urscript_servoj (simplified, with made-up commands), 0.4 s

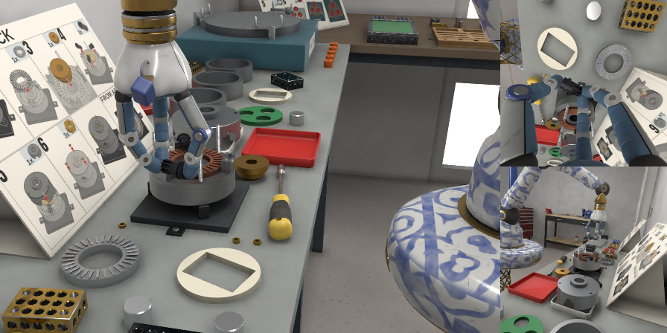R joints -9 26 14 90 -6 65 37, 517 157 144, -1 0 -100, 97 -23 -1, 20, tips 0 -43 147, 4 2 147, -7 2 146. Torso joints 451. Base. Camera 264 733 426, 21 -88 -42, -97 -24 0
servoj([-0.1510, 0.4483, 0.2392, 1.5717, -0.1079, 1.1384, 0.6461])
rq_move(218)
set_thumb([0.000, -0.043, 0.147])
set_index([0.004, 0.002, 0.147])
set_middle([-0.007, 0.002, 0.146])
set_torso([0.451])
set_base([0.000, 0.000, 0.0000])

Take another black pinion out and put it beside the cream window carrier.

servoj([-0.2788, 0.5945, 0.2325, 1.5322, -0.1408, 1.0253, 0.9626])
set_thumb([0.000, -0.029, 0.144])
set_index([-0.013, -0.007, 0.135])
set_middle([0.009, -0.006, 0.136])
set_base([0.000, 0.000, 0.0005])
